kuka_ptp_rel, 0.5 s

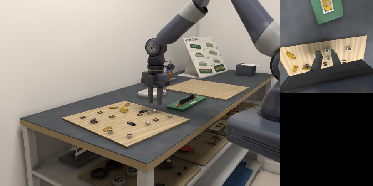R joints -23 47 85 0 48 93, 503 185 57, 1 0 -100, -94 -34 -1, 30. Torso joints 501. Base. Camera -371 875 381, 79 -56 -25, -57 -82 1

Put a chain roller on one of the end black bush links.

PTP_REL {A1 -0.53, A2 3.07, A3 0.34, A4 -0.02, A5 -3.41, A6 0.56}
